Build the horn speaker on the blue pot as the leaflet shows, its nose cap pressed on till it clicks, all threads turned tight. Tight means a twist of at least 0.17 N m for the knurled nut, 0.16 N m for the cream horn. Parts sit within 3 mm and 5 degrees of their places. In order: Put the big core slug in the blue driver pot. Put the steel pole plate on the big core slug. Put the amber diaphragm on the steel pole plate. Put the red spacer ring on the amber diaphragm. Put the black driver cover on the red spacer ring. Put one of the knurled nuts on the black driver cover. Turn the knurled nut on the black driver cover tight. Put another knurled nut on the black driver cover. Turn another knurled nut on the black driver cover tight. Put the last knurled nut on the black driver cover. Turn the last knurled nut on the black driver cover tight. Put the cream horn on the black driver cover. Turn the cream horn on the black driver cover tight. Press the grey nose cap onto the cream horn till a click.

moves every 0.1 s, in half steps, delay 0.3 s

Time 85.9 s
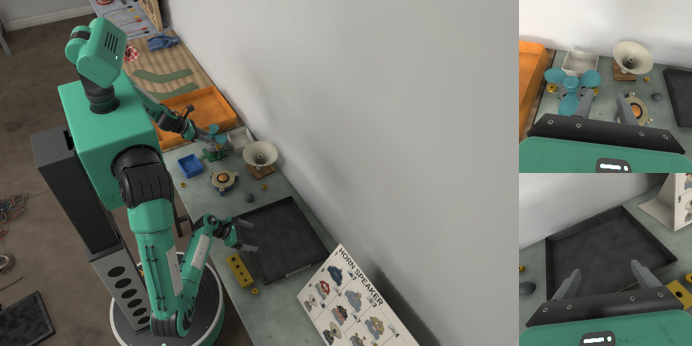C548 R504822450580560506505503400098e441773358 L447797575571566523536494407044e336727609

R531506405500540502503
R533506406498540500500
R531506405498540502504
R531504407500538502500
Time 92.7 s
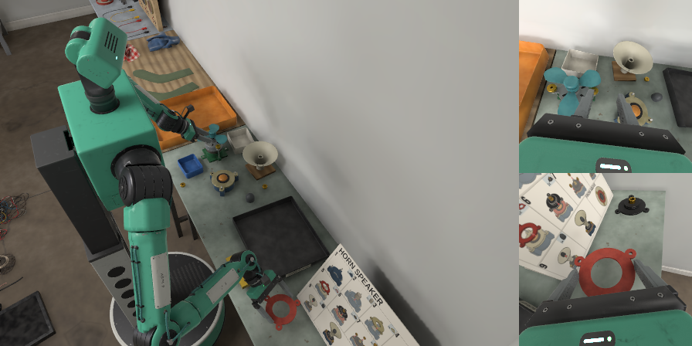C548 R524823391564564458445500417105e437760341 L447797574571566523536494407044e336727609

R471492577502460500500
R472492575500460500500
R472492575500458500500
R472494575502458500500
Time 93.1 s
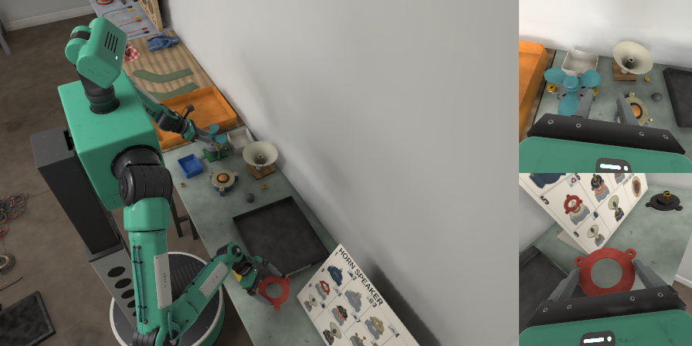C548 R519821407573564478471500404105e439758340 L447797574571566523536494407044e336727609

R472494575502460500500
R470494575500460500500e512502504
R468494574500460500500
R468494574502458500500
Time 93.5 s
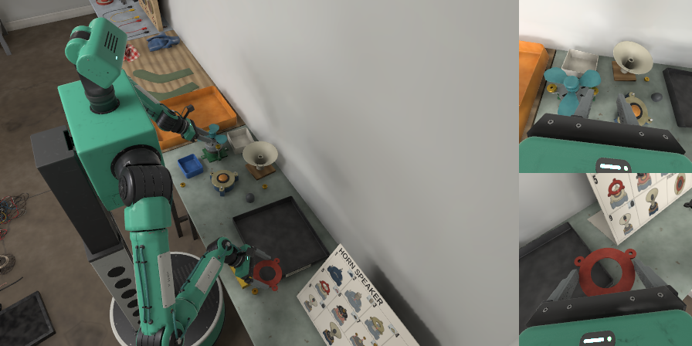C548 R513820423576564500500500400105e443757339 L447797575571566523536494407044e336727609

R468494574502458500500
R468494572500460500500
R468494572500460498500
R466492574500460498500
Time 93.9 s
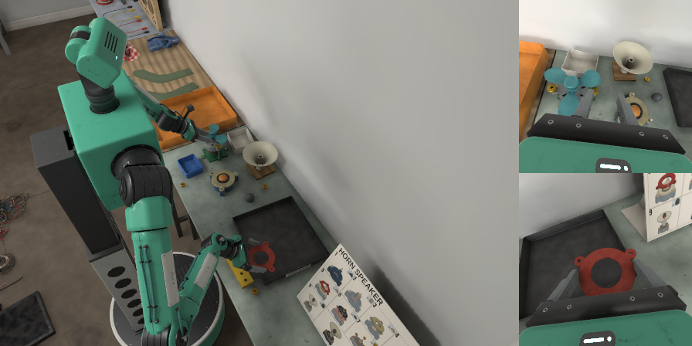C548 R506819439573565522529500404105e446757340 L447797575571566523536494407044e336727609

R466494574502460500500
R463494578502458500500
R464494576500458500500
R461494578500460500500
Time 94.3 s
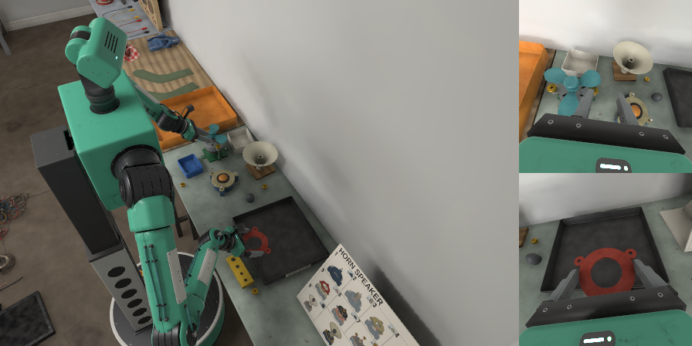C548 R500818454564564542555499416105e453759343 L447797575571566523536494407044e336727609

R461494580500460500500
R459496581500460500500
R457496583500458500500
R454496587500458502500e555516556
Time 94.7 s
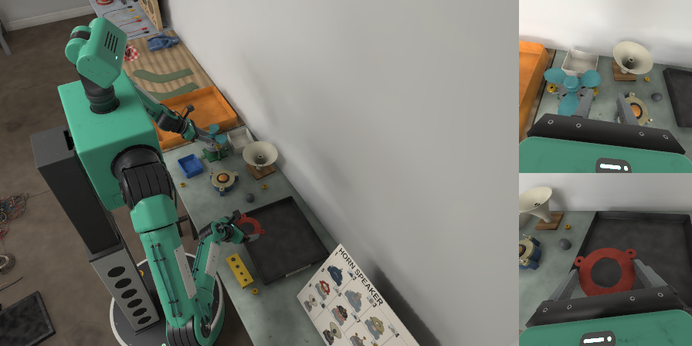C548 R492818470550564558577499436105e462761350 L447797575571566523536494407044e336727609

R454496589500460502500
R451496594502460500500
R448498600502458500500
R446500604500460500500
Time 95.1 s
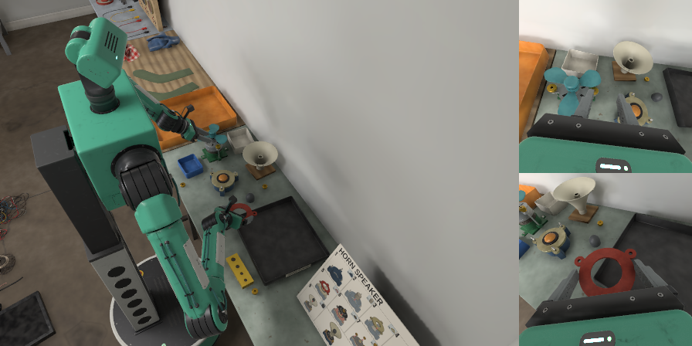C548 R483817488530565570592499461105e472765361 L447797575571566523536494407044e336727609

R443502605500464500500e554518608
R446508602500474500500e528526607
R451512592500484500500
R465514566e506518577
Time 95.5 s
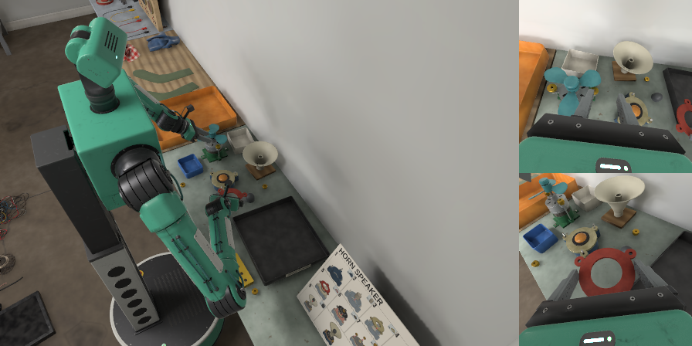C548 R473818509510564576599499488105e485768381 L447797575571566523536494407044e335727609

R474516541e509506556
R488510517
R497502504
hold
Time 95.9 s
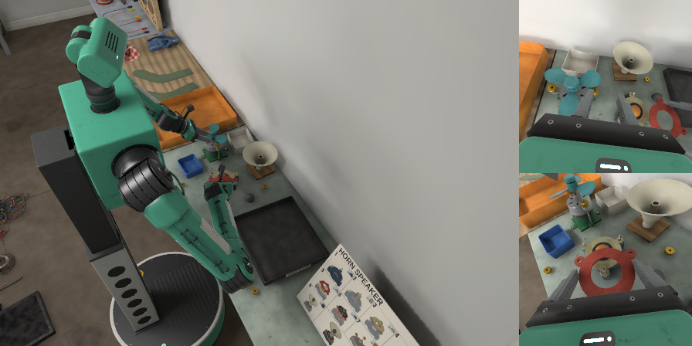C548 R464821527502564576600499498105e487772397 L447797575571566523536494407044e335727609

hold
hold
hold
hold
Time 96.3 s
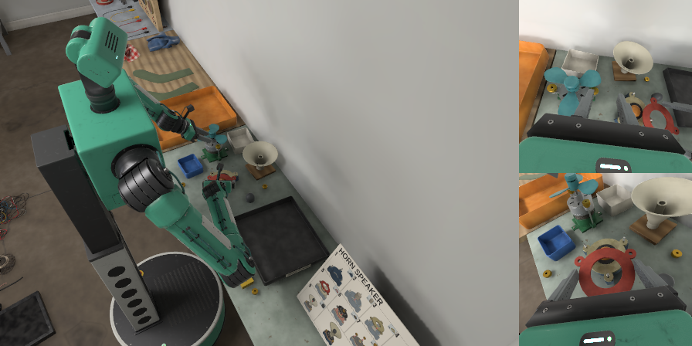C548 R463822528502564576600500498105e487772399 L447797575571566523536494407044e335727609

hold
hold
R501498496
R501498494
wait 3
R500500516
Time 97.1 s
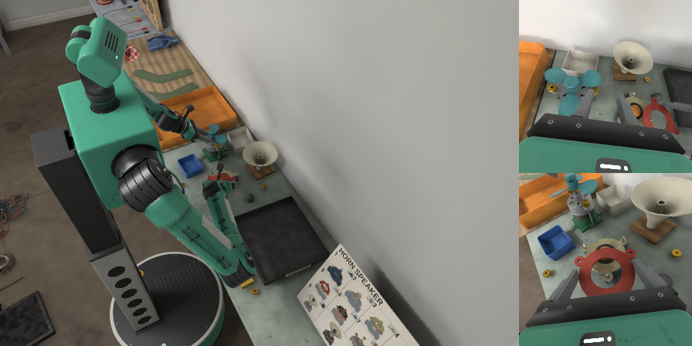C548 R464822528502564576600500498105e487772398 L447797575571566523536494407044e335727609

R501502536
R502504559500498500500
R501506569
R502510557
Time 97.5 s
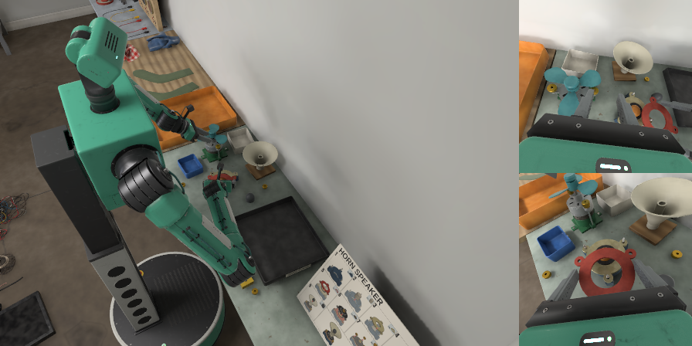C548 R464822531502564577600500498105e487773402 L447797575571566523536494407044e335727609

R501514534
R500514512500500500500
R498512502
R498510498e492506501
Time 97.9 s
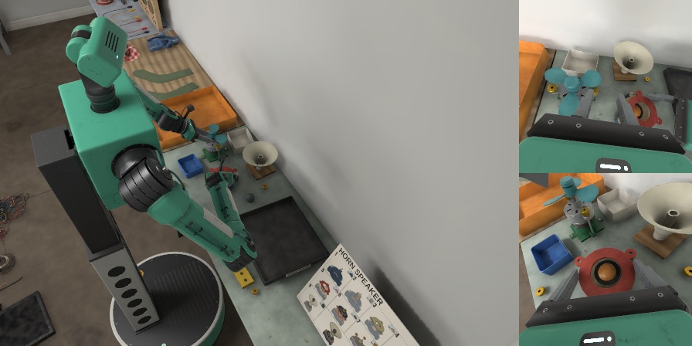C548 R464825543501565576600500499105e487773413 L447797575571566523536494407044e335727609

R498510498
hold
hold
hold
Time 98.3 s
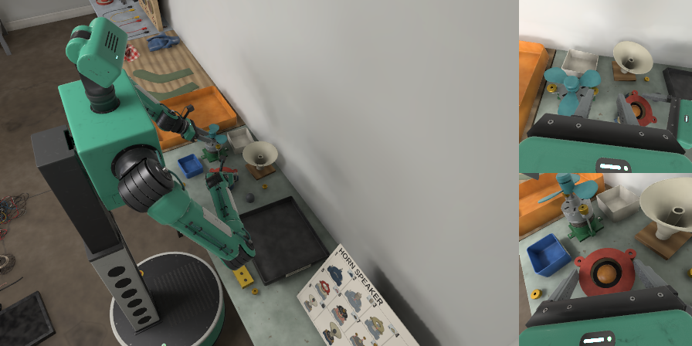C548 R464827544501564577600500499105e486774414 L447797575571566523536494407044e335727609

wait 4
R498506498
R498514498
R496516497
R498510498
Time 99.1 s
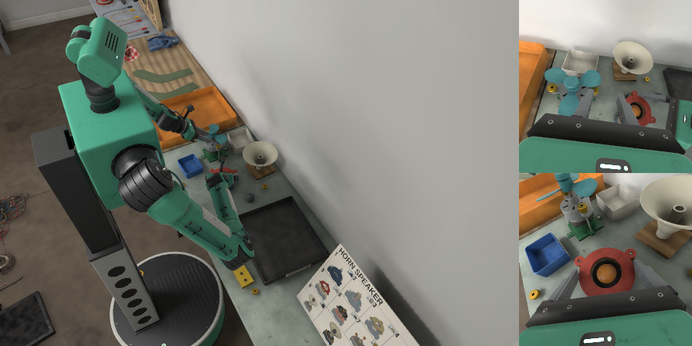C548 R464828544501565576600500498105e485775414 L447797575571566523536494407044e335727609

R498506498
hold
hold
hold
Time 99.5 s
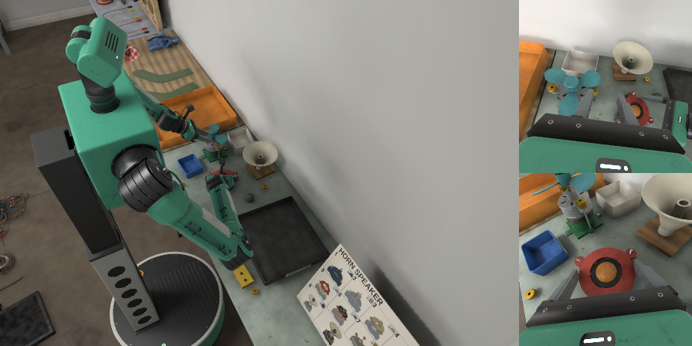C548 R464831544501565576600500498105e484775415 L447797575571566523536494407044e335727609

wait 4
R498500498
hold
R498500498500500500510
hold
hold
hold
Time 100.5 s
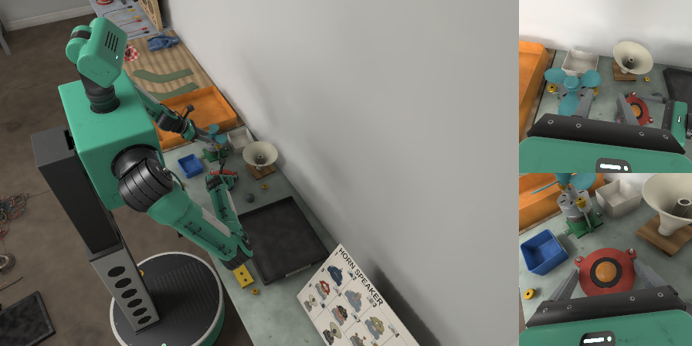C548 R464832544502565576600499498106e484775415 L447797575571566523536494407044e335727609

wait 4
R500494498
R499480492
R500464486
R500460486
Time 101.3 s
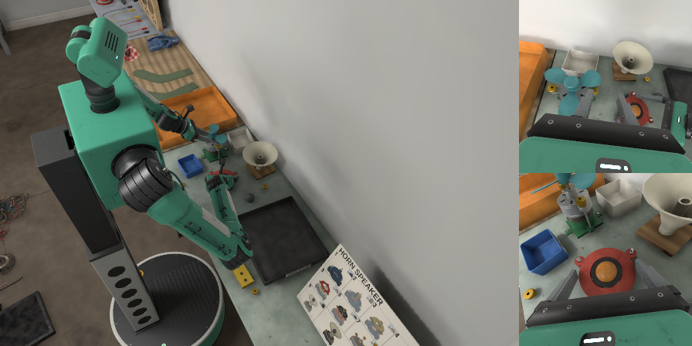C548 R464831544501565576600500498110e484775415 L447797575571566523536494407044e335727609

R499466490
R499478494
hold
hold
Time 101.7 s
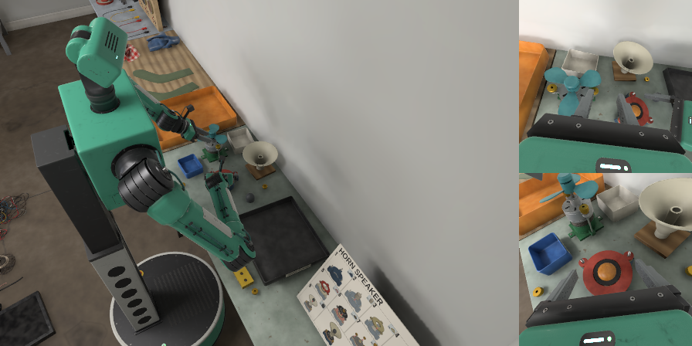C548 R464825542501565576600500498110e487773413 L447797575571566523536494407044e335727609

hold
Re483512494
Re461524487
Re448532485
Re443532486
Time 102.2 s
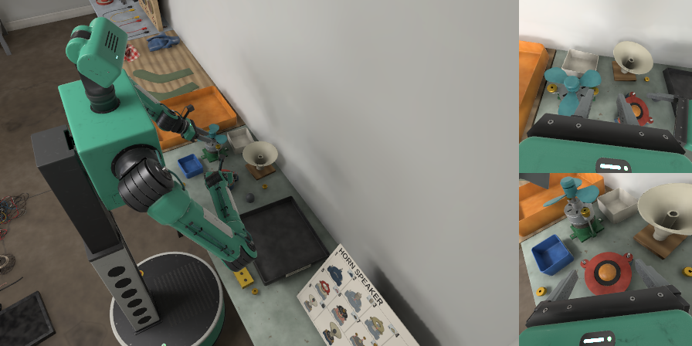C548 R464824542501565576600500499110e487774412 L447797575571566523536494407044e335727609

R500498498e441532488
Re451524491
hold
hold
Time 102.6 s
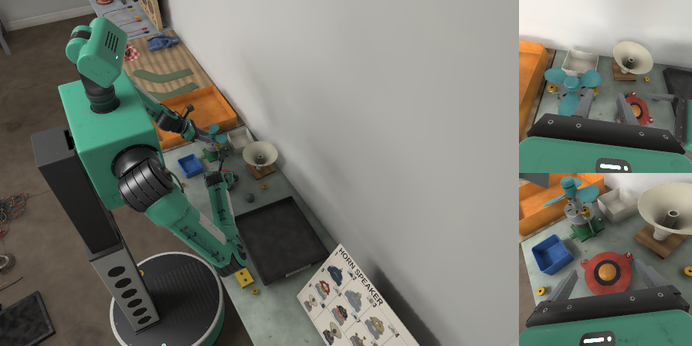C548 R464824542501565576600500499110e475780409 L447797575571566523536494407044e335727609

hold
R509496475500504500500e519490480
R521492450500508500500e540476459
R535488422502514500500e553464435
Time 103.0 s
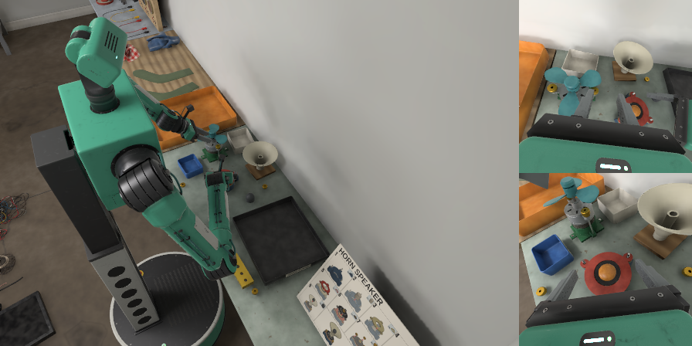C548 R464824542501565576600500499110e472782408 L447797575571566523536494407044e335727609

R541484405502518500496e549460420
R546484395500522500500e523466406
R548484396500524500497e493476402
R546486397500526500500e475480404
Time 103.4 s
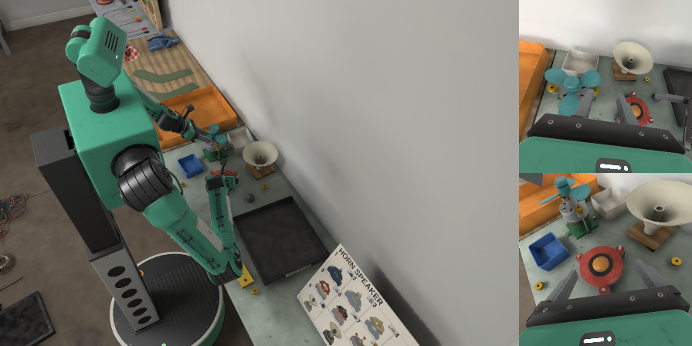C548 R470822528508564576599500490106e481776396 L447797575571566523536494407044e336727609

R546488395500528500500e469478403
R549490394500530500500e464474406
R551492394500530500495e461472412
R551492392500532500500
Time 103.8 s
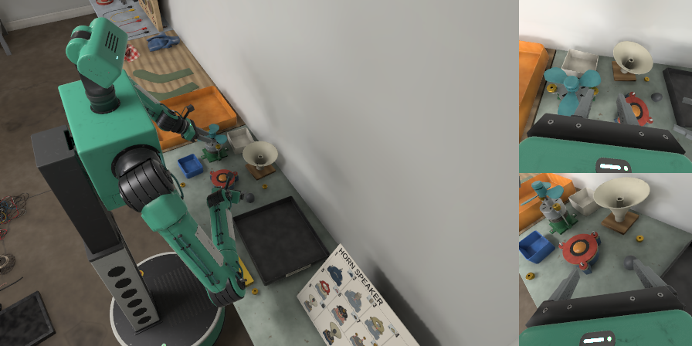C548 R479819509520565574597500474103e477770375 L447797575571566523536494407044e335727609

R551494392500534500497
R549494392500536500500
R549496394500536500497
R549498390500538498500
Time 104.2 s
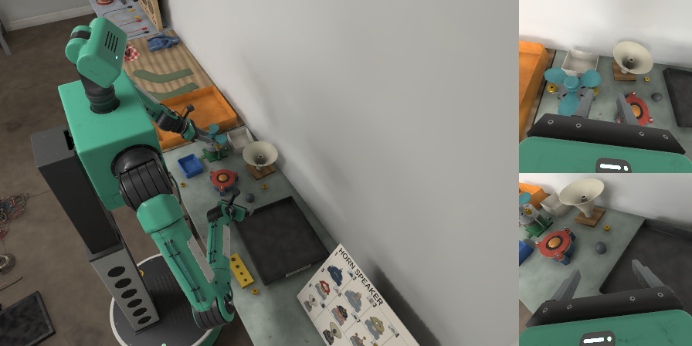C548 R490817487535565567588500453095e470763357 L447797575571566523536494407044e335727609

R549498390500538498497e457462442
R547500389500538500500e461462448
R547500387500538500497
R547502387500540500500
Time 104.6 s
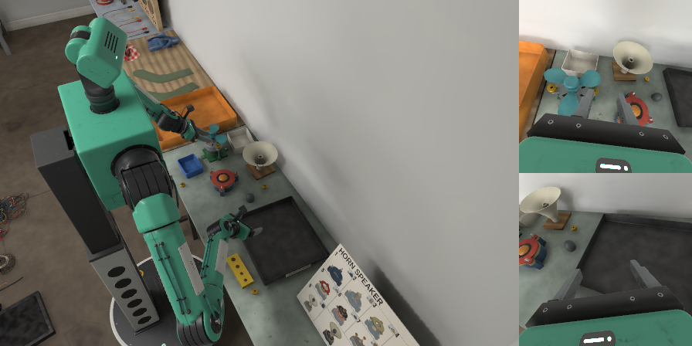C548 R500816465552565556574500432089e462755344 L447797575571566523536494407044e336727609

R547502391500540500497
R547502391498540500500
R545502387498540500497
R543500389498540500500
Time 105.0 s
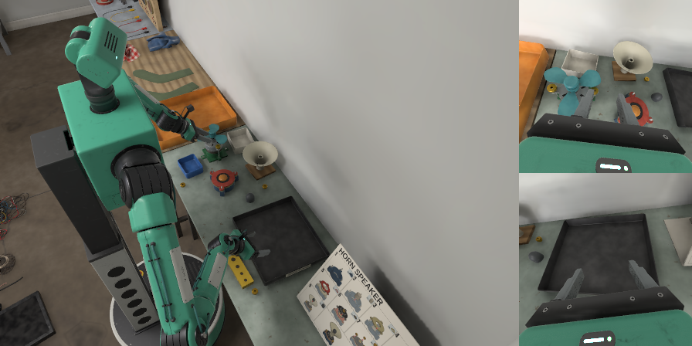C548 R510816442565565541553501415083e457746334 L447797574571566523536494407044e336727609

R543500389500540498497
R543502389500538500500
R544504387498538500500
R543504387498538500500e498470484
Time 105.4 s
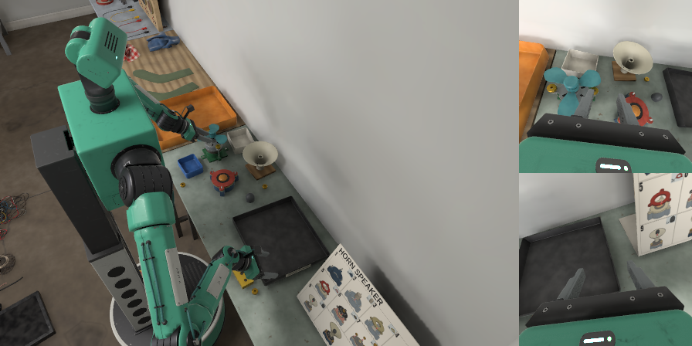C548 R520816419573565521527500404077e455737329 L447797574571566523536494407044e336727609

R542504387500538500500e496474487
R542504387500536500500
R539506388498536500500
R539508388498534500500
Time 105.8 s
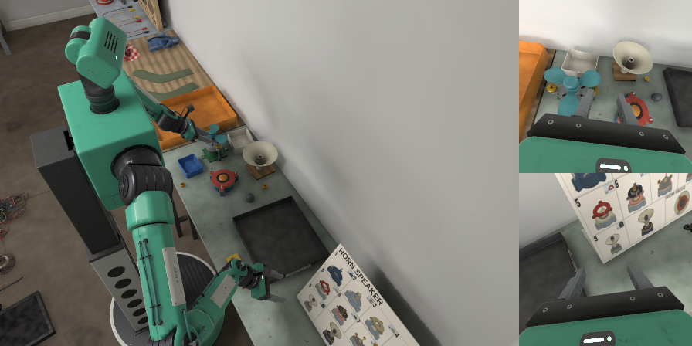C548 R530817396576565500500500400077e455730325 L447797574571566523536494407044e336727609

R539510390500532500500
R539510390500532500500
R537512392498530500500
R539512392498528500500
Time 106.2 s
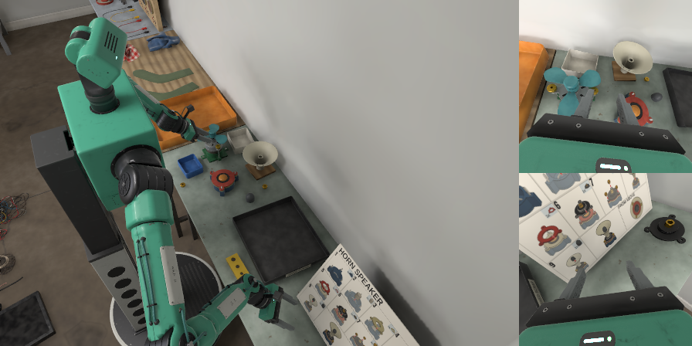C548 R538818373574565482476500403077e457725323 L447797574571566523536494407044e336727609

R539516392500526500500
R538516394500524500500
R536518396500522500500
R536516400500520500500
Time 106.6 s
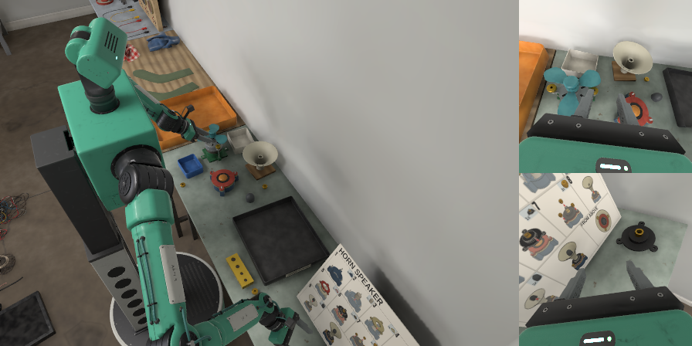C548 R548822348568564465454500411077e458724323 L447797574571566523536494407044e336727609

R533514408498516500500
R526510429
R516506456500502500500e501512504
R507500481
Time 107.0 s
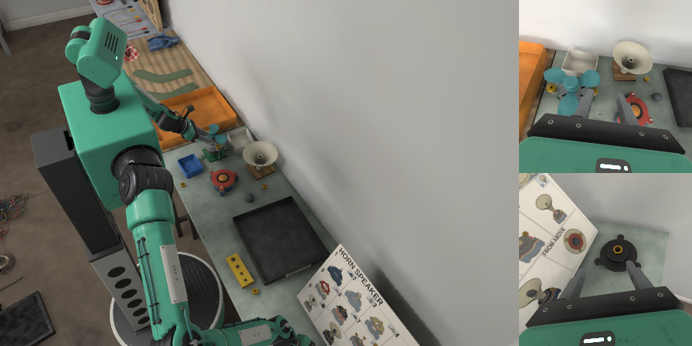C548 R556825329563565457443501418077e460726325 L447797574571566523536494407044e336727609

R499498494
hold
hold
hold
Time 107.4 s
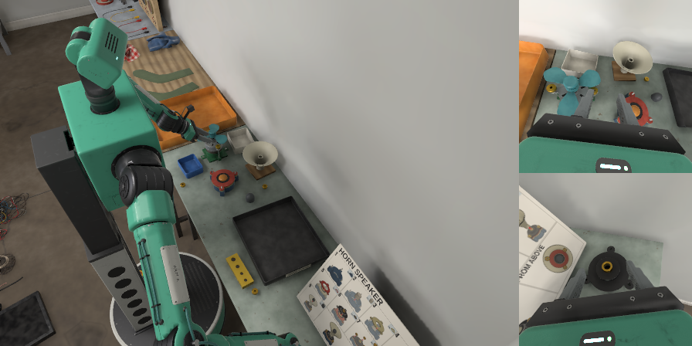C548 R559826321562565455441501419077e460727325 L447797574571566523536494407044e336727609

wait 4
R497496504
hold
hold
hold
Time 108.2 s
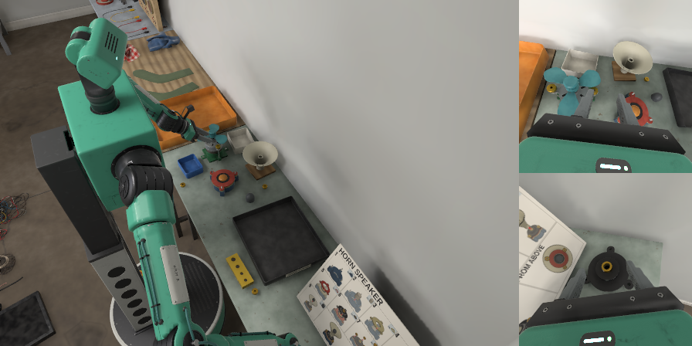C548 R559827321562564455441501419077e460727325 L447797574571566523536494407044e336727609

R505516495
R513534490
R518544486
R518542488498500500500
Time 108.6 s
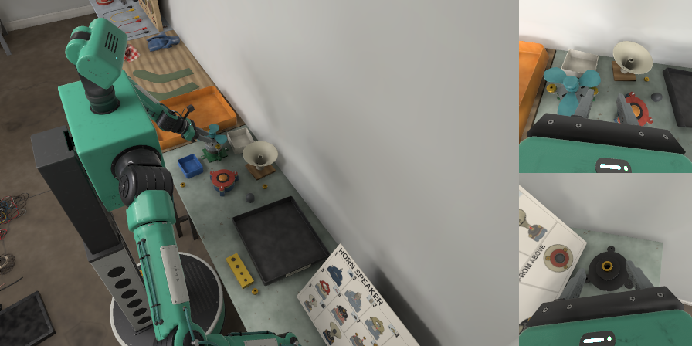C548 R559826321562564455441501419077e460729326 L447797574571566523536494407044e336727609

R513536490
R509528493
hold
R498502500
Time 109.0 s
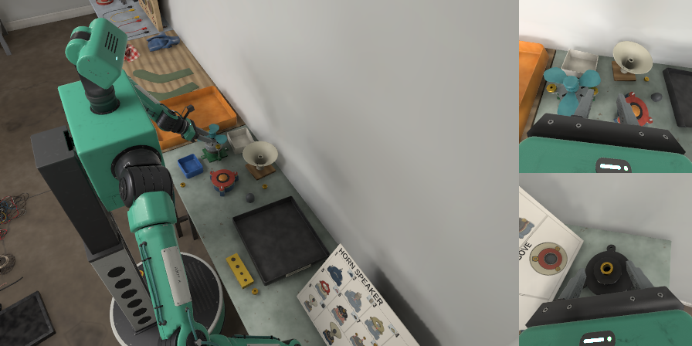C548 R563836318562564454441500420077e461739331 L447797574571566523536494407044e336727609

hold
R498498500500500500460
R498498500500500500460
R498498500500500500460
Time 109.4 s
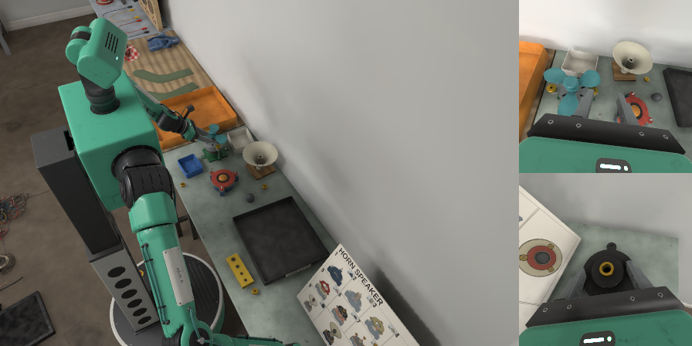C548 R564839317562564454441500419077e461741333 L447797574571566523536494407044e335727609

R498498502500500500490
R498498502500500500490
R498498500500500500490
R498498500
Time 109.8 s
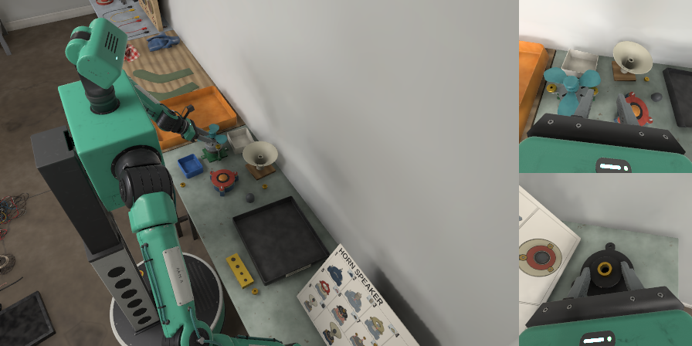C548 R564839317562564454441500419058e462741333 L447797574571566523536494407044e335727609

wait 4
R496474501
R491454509
R477444535500496500500
R461452565500492500500
R452464588500488498500
R448474598500486498500e480484487
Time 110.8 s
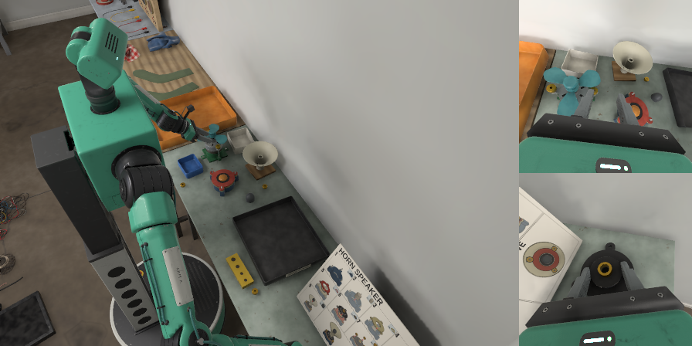C548 R563833319562564454441500419058e461734328 L447797574571566523536494407044e336727609

R448480600500486500500e477494491
R450482602500484500500e482502496
R450484602500482500500e484502496
R448484604500482498500e486506498
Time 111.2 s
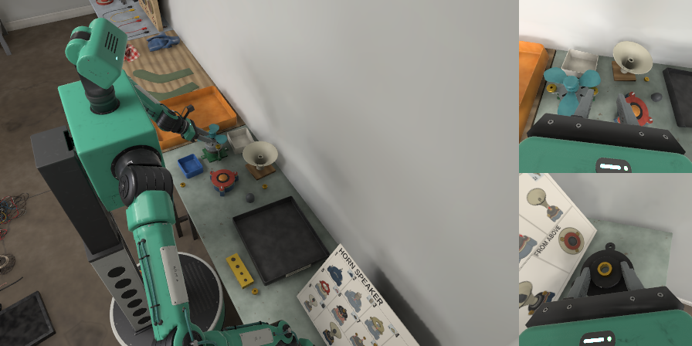C548 R553827337566564460448500414058e457728325 L447797574571566523536494407044e336727609

R448486602500482498500e488512502
R448486604500480500500e485518504
R450486604500478500500e485522506
R448488604502478498500
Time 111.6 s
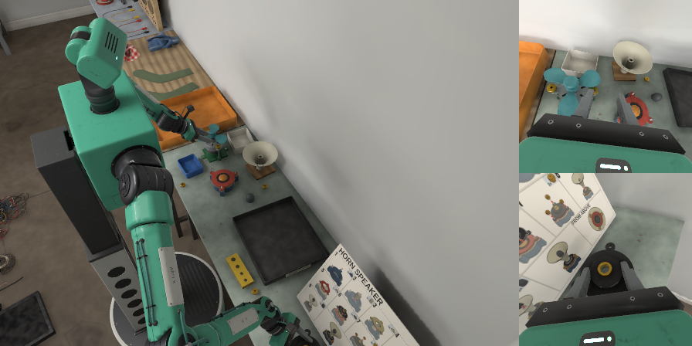C548 R543824358570564468459500409058e454730324 L447797574571566523536494407044e336727609

R448488604502478498500
R448488604500476500500
R448490604500476500500
R448490604500476500500
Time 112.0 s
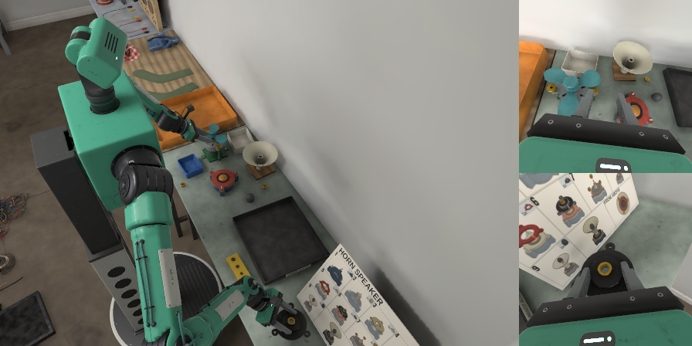C548 R532822380574564479473500404058e451735326 L447797574571566523536494407044e336727609

R448490604502476500500
R448490604502476500500
R448490604500476498500
R445490606500474498500
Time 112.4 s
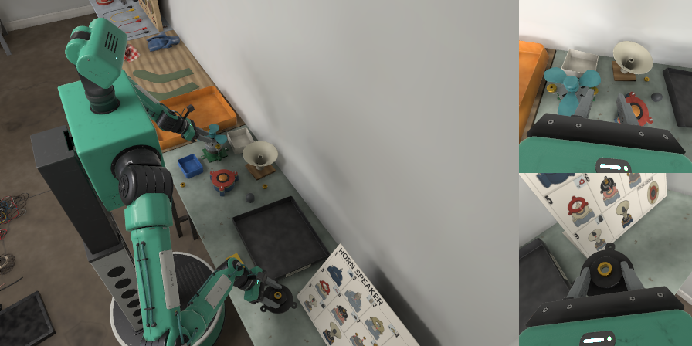C548 R519820405576564494492500400058e448743330 L447797574571566523536494407044e336727609

R446490604500474500500
R446490604500474500500
R446492604502476500500
R446492604502476500500
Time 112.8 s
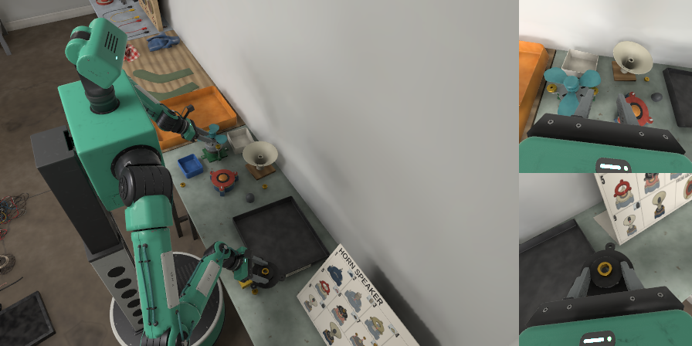C548 R508819426576564507510499401058e445754337 L447797574571566523536494407044e336727609

R446492602500476500500
R446490602500476500500
R444492603502476500500e482550558
R444492603502476500500
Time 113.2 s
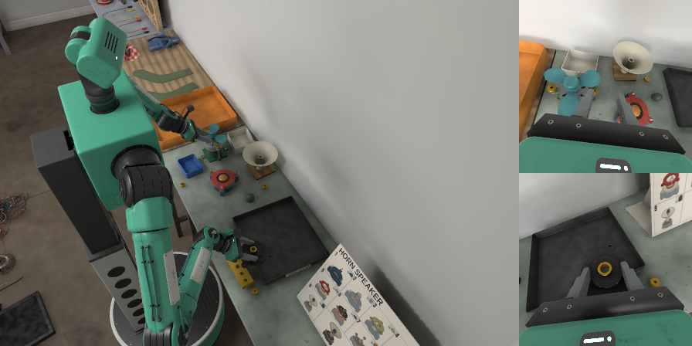C548 R499818445574564519525499403058e443764347 L447797575571566523536494407044e336727609

R444494601500478498500
R444494599500480500500
R444494603502480500500
R444494601502480500500
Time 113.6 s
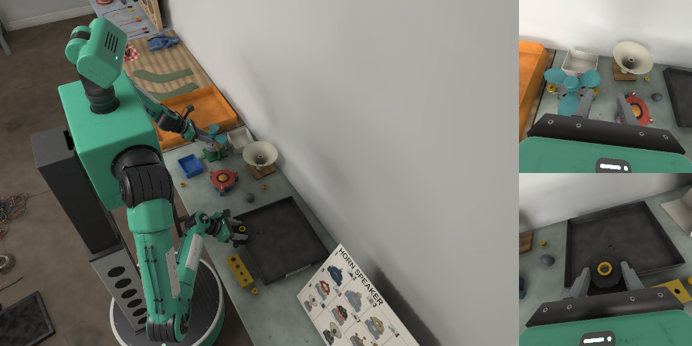C548 R487816467570564531541499409058e440775360 L447797575571566523536494407044e336727609

R444494601500480500500
R444496599500482500500
R444498601500482500500
R444498599502484500500
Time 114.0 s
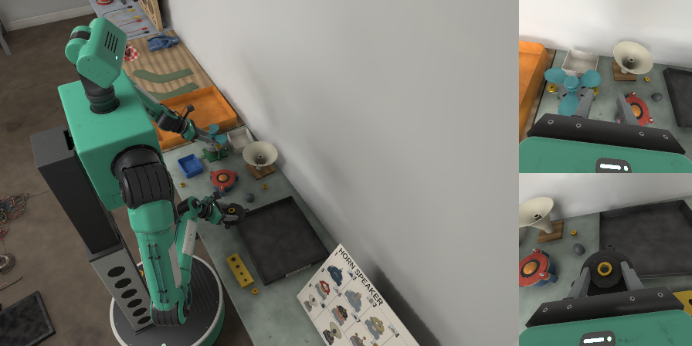C548 R476816489565564541553499415058e437783376 L447797575571566523536494407044e336727609

R445498597502486500500
R444500597502488500500
R447506592500490500500
R453510582e471508581
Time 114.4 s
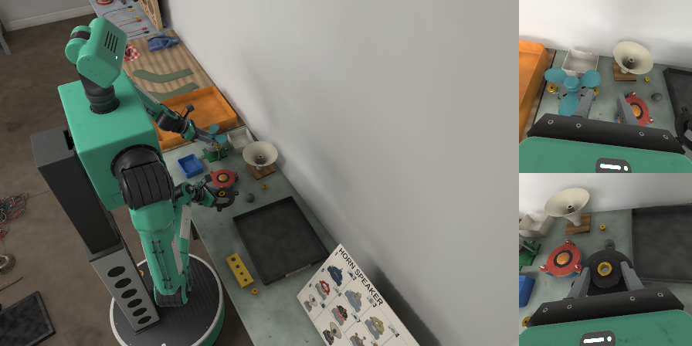C548 R464816510560564548563499422058e435789394 L447797575571566523536494407044e336727609

R466514558
R477514533
R490510513
hold
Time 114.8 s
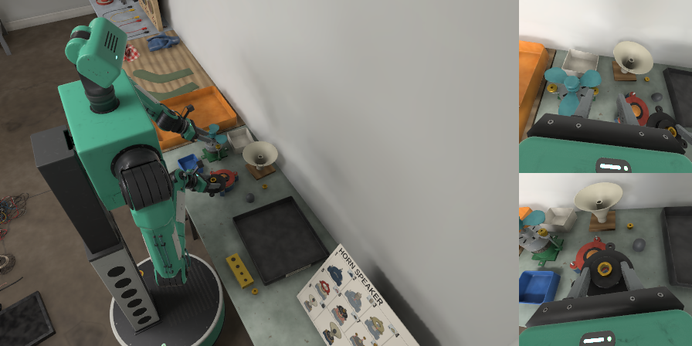C548 R454818529558564551567499426058e429791410 L447797575571566523536494407044e336727609

hold
hold
hold
hold
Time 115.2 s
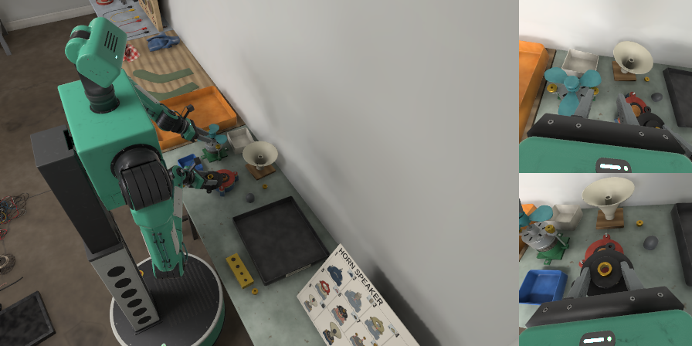C548 R452820532557564551567499426058e429791412 L447797575571566523536494407044e336728609

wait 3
R501498496
R501500494
hold
R499498496
hold
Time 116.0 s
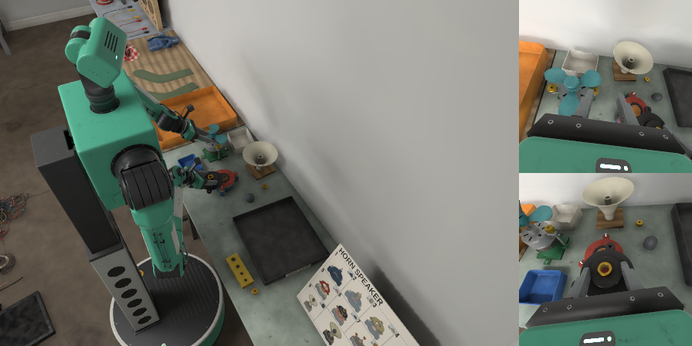C548 R452820532557564551567499426058e429791411 L447797575571566523536494407044e336727609

hold
R513500512
R527502528500498500500
R542504546
R549508553500496500500
